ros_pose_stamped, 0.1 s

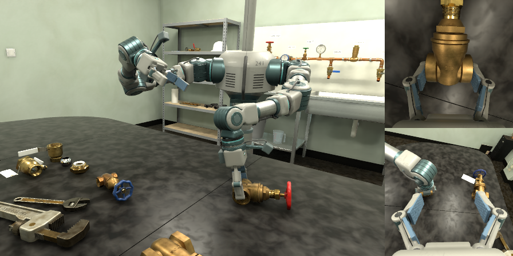R 633 -172 332, 40 80 -44, 92 -34 20, 90. L 621 33 34, 1 24 -97, 100 -10 -2, 71. Base. Camera 1324 38 396, -94 -22 -25, -23 97 3
right_pose: {position: {x: 0.6331, y: -0.1718, z: 0.3323}, orientation: {x: -0.667, y: -0.526, z: -0.477, w: 0.225}}
right_gripper: {position: 0.0903}
left_pose: {position: {x: 0.6208, y: 0.0328, z: 0.0341}, orientation: {x: -0.735, y: -0.667, z: -0.085, w: 0.089}}
left_gripper: {position: 0.0708}
base: {forward: 0.0000, left: 0.0000, turn_left: 0.000}

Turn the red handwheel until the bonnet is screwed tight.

right_pose: {position: {x: 0.6342, y: -0.1721, z: 0.3317}, orientation: {x: -0.667, y: -0.526, z: -0.477, w: 0.226}}
left_pose: {position: {x: 0.6203, y: 0.0333, z: 0.0364}, orientation: {x: -0.736, y: -0.666, z: -0.085, w: 0.093}}
left_gripper: {position: 0.0610}
base: {forward: -0.0001, left: -0.0001, turn_left: 0.000}
